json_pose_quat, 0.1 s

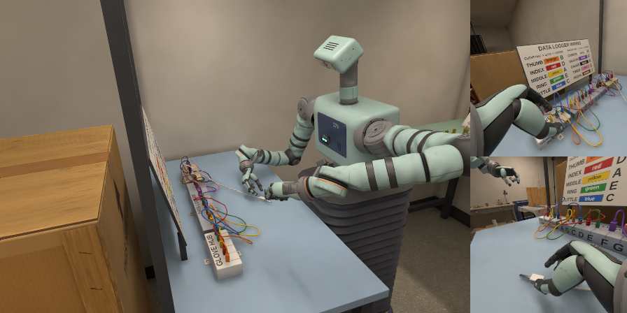R 351 -131 859, -43 63 -64, 83 56 -1, 16, tips 13 20 104, 13 60 106, 5 37 62. L 438 244 1057, 0 -64 -77, -94 25 -21, 16, tips 13 -19 105, 13 -60 105, 5 -36 62. Base. Camera 756 963 1535, -25 -88 -40, -95 29 -5
{"right": {"position": [0.351, -0.131, 0.859], "rotation": [0.374, -0.425, -0.801, -0.195], "gripper": 0.016, "thumb": [0.013, 0.020, 0.104], "index": [0.013, 0.060, 0.106], "middle": [0.005, 0.037, 0.062]}, "left": {"position": [0.438, 0.244, 1.057], "rotation": [0.198, 0.545, -0.767, 0.276], "gripper": 0.016, "thumb": [0.013, -0.019, 0.105], "index": [0.013, -0.060, 0.105], "middle": [0.005, -0.036, 0.062]}, "base": [0.000, 0.000, 0.000]}

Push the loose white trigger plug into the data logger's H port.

{"right": {"position": [0.345, -0.122, 0.844], "rotation": [0.374, -0.420, -0.804, -0.192], "index": [0.012, 0.059, 0.106]}, "left": {"rotation": [0.198, 0.544, -0.767, 0.277]}}
